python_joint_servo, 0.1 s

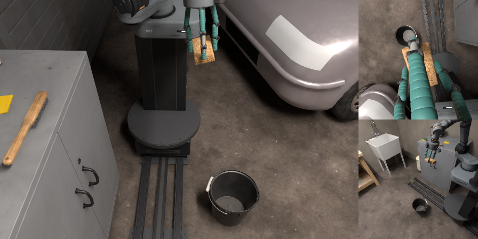R joints 30 -88 0 113 -28 63 15, 412 178 995, 25 11 -96, 52 -85 4, 74. Torso joints 676. Base. Camera 1220 125 1539, -68 -2 -73, -3 100 0
arm.servo_j([0.521, -1.532, 0.008, 1.976, -0.495, 1.100, 0.256])
arm.gripper.move(0.074)
torso.move(0.676)
base.move(0.000, 0.000, 0.000)

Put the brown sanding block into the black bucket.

arm.servo_j([0.491, -1.639, 0.066, 1.921, -0.501, 1.103, 0.421])
arm.gripper.move(0.066)
